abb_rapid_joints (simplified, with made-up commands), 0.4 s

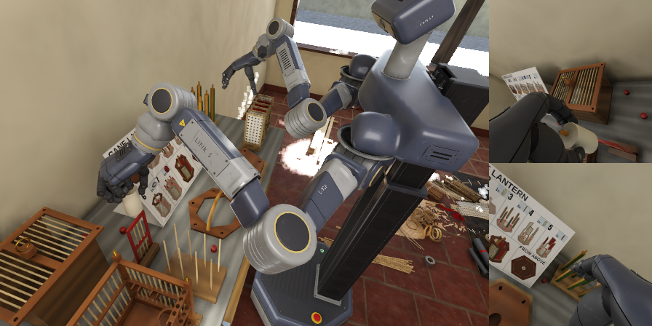R joints -60 91 54 106 -75 -98 -41, 476 -133 331, 0 0 -100, 100 0 0, 96, tips 15 -12 123, 21 106 124, 4 106 125, -13 107 122, -28 104 102. L joints 60 93 -67 84 56 -96 57, 551 421 298, -1 2 -100, -74 -67 0, 32, tips 15 -22 124, 23 -69 125, 7 -69 125, -10 -42 56, -22 -42 51. Torso joints 561. Base. Camera 228 723 735, 17 -74 -65, -95 -30 9
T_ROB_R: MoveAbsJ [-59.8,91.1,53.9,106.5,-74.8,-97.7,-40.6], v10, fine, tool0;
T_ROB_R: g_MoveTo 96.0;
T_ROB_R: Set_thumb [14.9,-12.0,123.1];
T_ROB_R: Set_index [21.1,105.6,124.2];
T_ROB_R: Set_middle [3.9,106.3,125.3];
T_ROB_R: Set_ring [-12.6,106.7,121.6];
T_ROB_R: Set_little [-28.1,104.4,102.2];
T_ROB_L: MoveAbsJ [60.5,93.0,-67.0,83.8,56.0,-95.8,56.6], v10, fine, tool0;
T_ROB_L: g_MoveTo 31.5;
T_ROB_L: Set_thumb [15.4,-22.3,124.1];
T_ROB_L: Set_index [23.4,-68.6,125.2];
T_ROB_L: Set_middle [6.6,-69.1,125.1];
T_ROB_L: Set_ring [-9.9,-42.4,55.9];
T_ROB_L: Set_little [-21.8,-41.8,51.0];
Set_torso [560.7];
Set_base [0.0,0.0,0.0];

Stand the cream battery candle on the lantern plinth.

T_ROB_R: MoveAbsJ [-59.9,90.7,54.2,106.8,-74.5,-97.4,-40.6], v10, fine, tool0;
T_ROB_L: MoveAbsJ [61.5,85.3,-68.7,102.0,60.0,-88.5,47.8], v400, fine, tool0;
T_ROB_L: g_MoveTo 15.7;
T_ROB_L: Set_thumb [16.5,-36.4,121.0];
T_ROB_L: Set_index [22.5,-61.4,123.4];
T_ROB_L: Set_middle [6.3,-62.7,122.3];
T_ROB_L: Set_ring [-10.0,-42.6,55.6];
T_ROB_L: Set_little [-21.1,-41.0,51.8];
Set_torso [563.4];
Set_base [-0.2,-0.1,0.0];
